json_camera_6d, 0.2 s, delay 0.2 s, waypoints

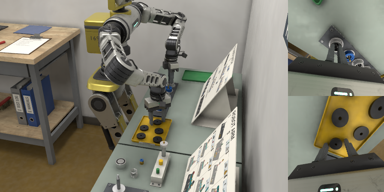R 62 114 1450, 1 87 49, -91 21 -36, 51. L 150 -88 1757, 1 88 48, 26 46 -85, 11. Base. Camera 821, -1 -87 -48
{"right": {"position": [0.062, 0.114, 1.450], "rotation": [0.416, 0.440, -0.796, -0.909, 0.210, -0.360], "gripper": 0.051}, "left": {"position": [0.150, -0.088, 1.757], "rotation": [0.966, -0.136, 0.218, 0.257, 0.463, -0.848], "gripper": 0.011}, "base": [0.000, 0.000, 0.000]}

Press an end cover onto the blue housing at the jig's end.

{"right": {"position": [0.062, 0.113, 1.449], "rotation": [0.417, 0.432, -0.800, -0.909, 0.213, -0.359], "gripper": 0.000}, "left": {"position": [0.150, -0.089, 1.757], "rotation": [0.966, -0.137, 0.218, 0.257, 0.463, -0.848], "gripper": 0.019}, "base": [0.000, 0.000, 0.000]}
